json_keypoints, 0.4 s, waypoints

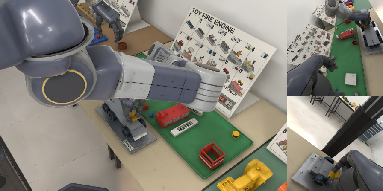R 331 -44 71, -4 -2 -100, -100 0 4, 5, tips 16 33 123, 16 61 124, 7 45 62, -10 42 56, -22 42 51. L 439 291 192, -1 0 -100, -47 88 0, 62, tips 15 -8 124, 24 -85 125, 6 -85 125, -10 -40 66, -22 -39 59. Base. Camera -5 -564 748, 43 59 -68, 81 -58 1
{"right": {"points": [335.3, -41.8, 191.4, 343.2, -43.8, 71.0, 318.3, -43.8, 72.0], "thumb": [15.9, 33.1, 123.2], "index": [15.6, 60.9, 124.4], "middle": [6.8, 45.3, 62.4], "ring": [-10.0, 42.1, 56.4], "little": [-21.6, 41.5, 51.4]}, "left": {"points": [439.5, 291.6, 311.6, 419.5, 327.3, 191.7, 457.8, 255.3, 191.6], "thumb": [15.0, -8.4, 124.5], "index": [23.8, -84.9, 125.1], "middle": [6.3, -84.9, 125.2], "ring": [-10.1, -40.2, 66.2], "little": [-21.7, -39.5, 59.4]}, "base": [0.0, 0.0, 0.000]}

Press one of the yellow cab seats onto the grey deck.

{"right": {"points": [335.1, -41.5, 190.0, 344.4, -43.3, 69.6, 317.4, -43.3, 70.6], "thumb": [15.5, 31.8, 123.4], "index": [15.5, 62.3, 124.6], "middle": [6.8, 45.4, 62.3], "ring": [-9.9, 41.9, 55.6], "little": [-21.9, 41.6, 51.6]}, "left": {"points": [439.1, 291.6, 312.2, 419.1, 327.4, 192.3, 457.5, 255.3, 192.1], "thumb": [14.6, -8.3, 124.2], "index": [24.1, -85.1, 125.9], "middle": [6.3, -85.2, 125.0], "ring": [-10.1, -40.0, 65.6], "little": [-21.1, -39.6, 58.9]}}
